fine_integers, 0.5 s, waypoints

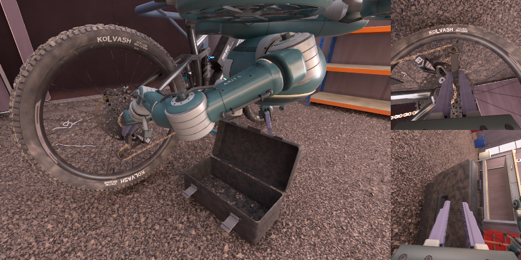R -110 -230 296, 10 92 -38, 33 33 88, 24. L 492 -2 380, 56 -45 -70, 70 70 11, 13. Camera 197 624 675, 6 -91 -41, -100 -6 -1
-11049,-23016,29552,-5118,-24771,-16778,2376,49184,-165,38037,9529,21555,-2603,1263

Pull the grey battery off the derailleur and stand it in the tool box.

-11050,-23146,29571,-5128,-24786,-16770,2376,30850,-456,28120,10468,21417,-2686,0
